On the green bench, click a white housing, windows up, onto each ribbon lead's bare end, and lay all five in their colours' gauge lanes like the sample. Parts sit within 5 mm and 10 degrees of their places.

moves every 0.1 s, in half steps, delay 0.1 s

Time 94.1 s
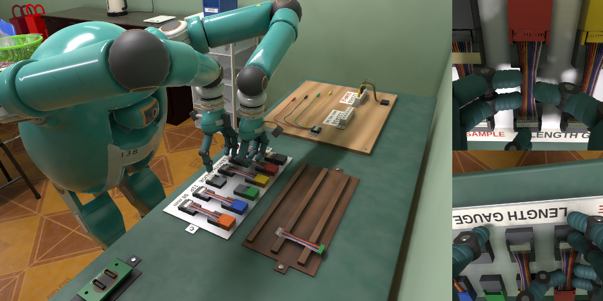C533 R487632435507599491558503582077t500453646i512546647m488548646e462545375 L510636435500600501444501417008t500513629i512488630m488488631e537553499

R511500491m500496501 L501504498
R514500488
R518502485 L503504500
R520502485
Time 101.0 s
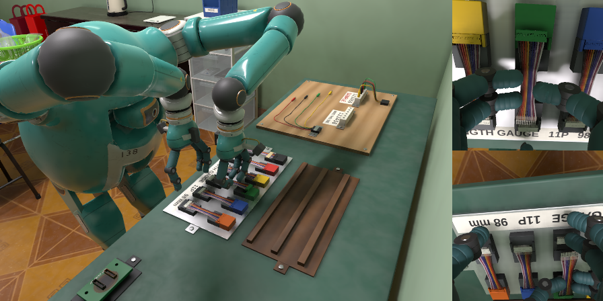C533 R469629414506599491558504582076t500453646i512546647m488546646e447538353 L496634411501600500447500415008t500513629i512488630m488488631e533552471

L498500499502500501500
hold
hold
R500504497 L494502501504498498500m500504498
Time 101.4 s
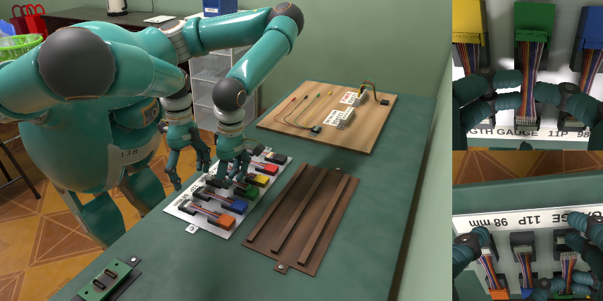C533 R469629414506599491558504582076t500453646i512546647m488546646e447538353 L496634410500600500447500415008t500513629i512488630m488488631e533552470

R501506496 L489504502508498496500
R501510496 L492506501508500496500
R501512496 L496506499
R500510497 L499506502
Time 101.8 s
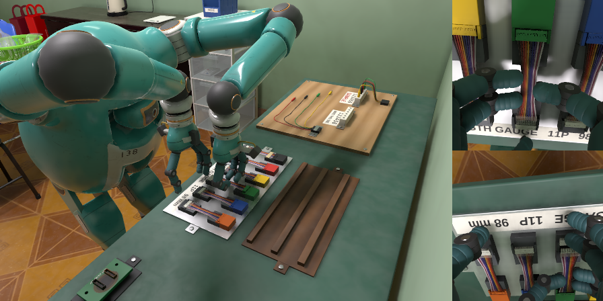C533 R469630413506599491558504582076t500453646i512546647m488546646e447539353 L495635411503600505447506415008t500513629i512488630m488488631e532552467

R500506500 L499506502
R500504500
hold
hold
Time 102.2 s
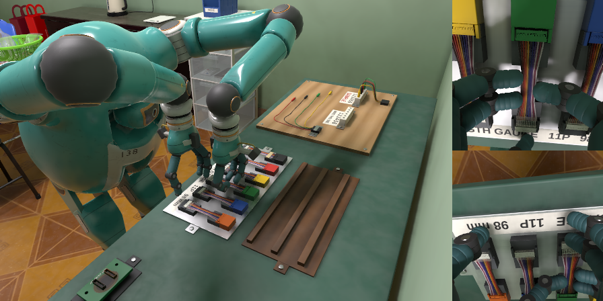C533 R469632412506599491558504582076t500453646i512546647m488546646e447541353 L495636411503600505447506415008t500513629i512488630m488488631e532553467

hold
R503500500 L500500500497500500500
R507500497
R508502496
R506502495
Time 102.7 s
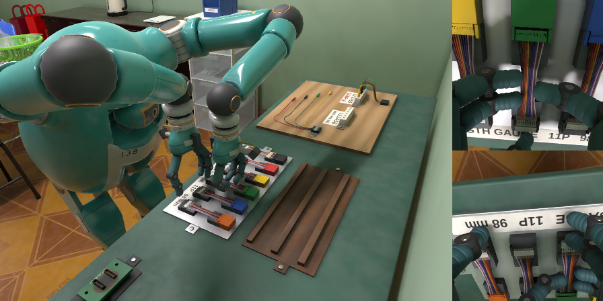C533 R470632412506599491558504582076t500453646i512546647m488546646e447541353 L495636411502600504447504415008t500513629i512488630m488488631e532553467

R509504494
R510504492
R513504492m500501501 L500502500
R517504490m500502501 L499504502
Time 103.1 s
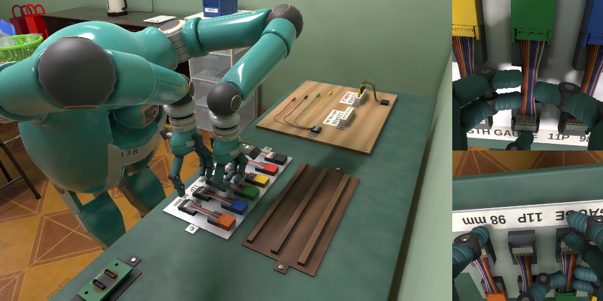C533 R471632412507599492557503582076t500453646i512546647m488545646e447541352 L495636411503600504447504415008t500513629i512488630m488488631e532553467

R518504488 L499504502
R519502487
R523502484m500504501
R526500484
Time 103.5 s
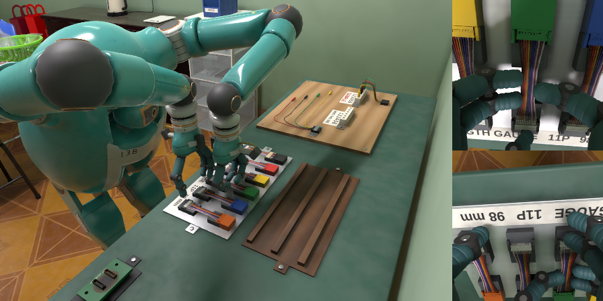C533 R472632411506600493555503583075t500453646i512546647m488544646e447542351 L495636411503600503447504415008t500513629i512488630m488488631e532553467

R527500482
R528500481m500505501
hold
Rm500505501
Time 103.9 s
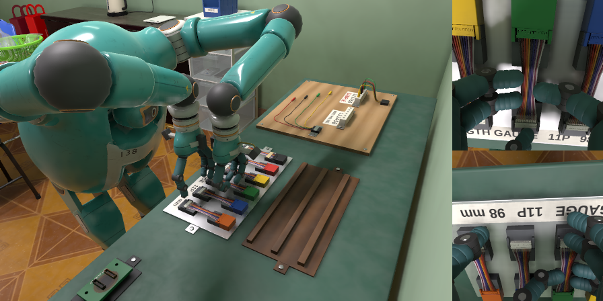C533 R473632411505600493553503584076t500453646i512546647m488545646e446542351 L495636411503600503447504415008t500513629i512488630m488488631e532553467

Rm500505501 Lt500498499m500504497
R524502487
hold
Rm500506501
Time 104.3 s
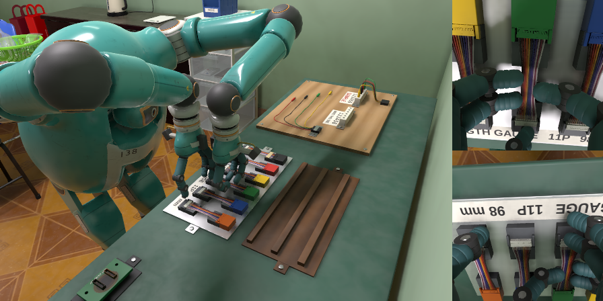C533 R473631411505600493554503584076t500453646i512546647m488544647e446542351 L495636411503600504447504415008t500513629i512488630m488488631e532553467

hold
R525502486
R526502484m500507500
hold
Rm500508500
hold
Rm500508500
hold
Rm500508500
R528502485
Rm500508500
hold
R529502483m500509500
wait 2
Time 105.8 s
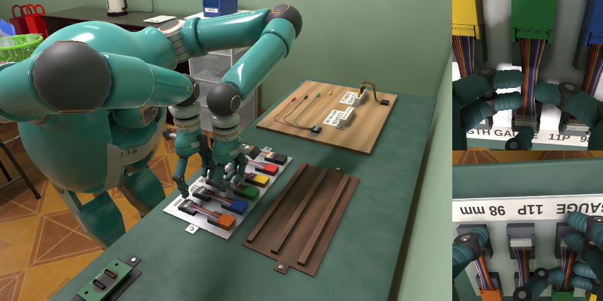C533 R473632410505600493553503585076t500453646i512546647m488545646e446542350 L495636411503600504447504415008t500513629i512488630m488488631e532553467

R513502495
R498500503 L500502500t500498500
R491500509 L500500500t500499500i500501500m500501499
R488500511 Lt500501500i500499500m500499500
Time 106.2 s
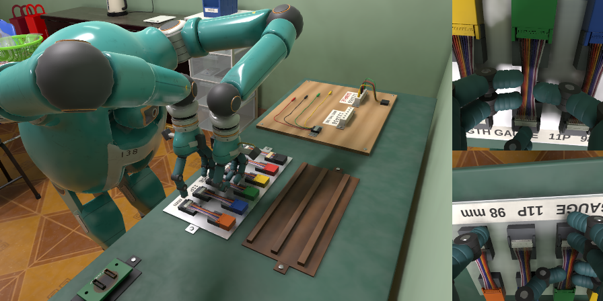C533 R473631411506599492556503583078t500453646i512546647m488550647e446542351 L495636411502600504447504415008t500513630i512488630m488488630e532553467

R486494510m500501500e504488512 Lt500502500i500497500m500497500
R491486506m500496500 L501498498t500504500i500496500m500496500
R494466501m500493500 L501492498t500504500i500496500m500496500
R495446494 L500482500i500497500
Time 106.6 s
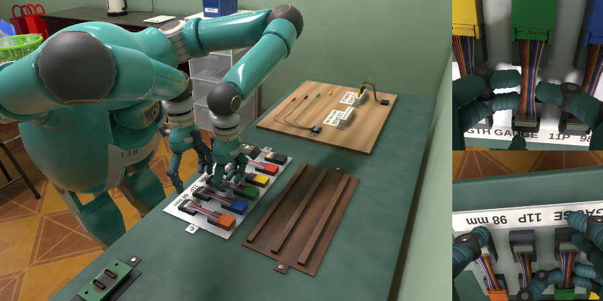C533 R470629413506599491557504582079t500453646i512546647m488552647e447540353 L495636411502600504447504415013t500516630i512486630m488485630e532553467

R493432478 L502462504
R489426463m500498500 L509444511
R487426452 L528436527
R487434449e429470465 L545440544e510462570
